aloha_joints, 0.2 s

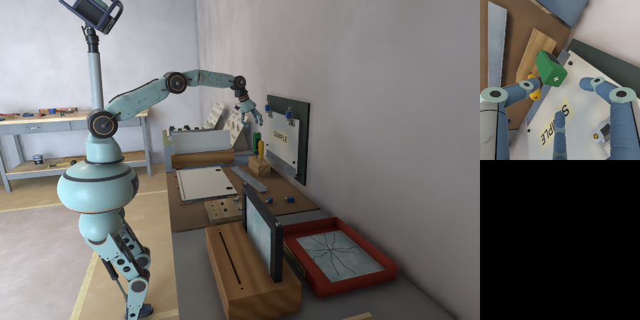R joints -15 55 40 -8 58 18, 758 174 1077, 40 0 -92, 92 -1 40, 66, tips 0 -41 147, 36 20 147, -35 20 146. Torso joints 315. Base. Camera 258 -1359 1374, 24 92 -30, 96 -26 -2
[-0.259, 0.954, 0.694, -0.141, 1.018, 0.311, 0.47, 0.000, -0.041, 0.147, 0.036, 0.020, 0.147, -0.035, 0.020, 0.146, 0.315, 0.000, 0.000, 0.000]

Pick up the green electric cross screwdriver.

[-0.259, 0.950, 0.702, -0.142, 1.010, 0.312, 0.47, 0.000, -0.041, 0.147, 0.036, 0.020, 0.146, -0.035, 0.020, 0.147, 0.315, 0.000, 0.000, 0.000]
